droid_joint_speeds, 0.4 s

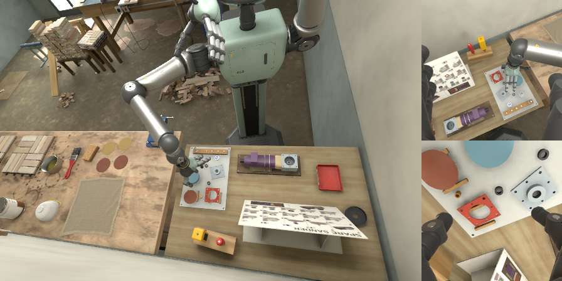R joints 108 57 -117 99 -72 11 -16, 532 -348 136, 4 10 -99, -84 55 2, 89, tips 0 -54 145, 23 98 133, 0 53 147, -23 102 130. L joints 163 -1 -82 80 -77 25 -120, 388 -187 707, 69 -39 -61, -58 -80 -15, 126, tips 0 76 145, 23 -74 147, 0 -74 147, -23 -74 147. Torso joints 794. Base. Camera 901 -93 1087, -50 -15 -85, 5 98 -21

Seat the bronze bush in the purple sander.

[-0.32, -0.58, -0.04, -1.19, 0.03, 0.18, 0.04, 0.29, 0.000, 0.000, 0.000, 0.000, 0.000, 0.000, 0.000, 0.000, 0.000, 0.000, 0.000, 0.000, 0.00, 0.01, 0.00, 0.01, 0.00, 0.00, 0.00, 0.00, 0.000, 0.000, 0.000, 0.000, 0.000, 0.000, 0.000, 0.000, 0.000, 0.000, 0.000, 0.000, 0.000, 0.000, 0.000, 0.000]
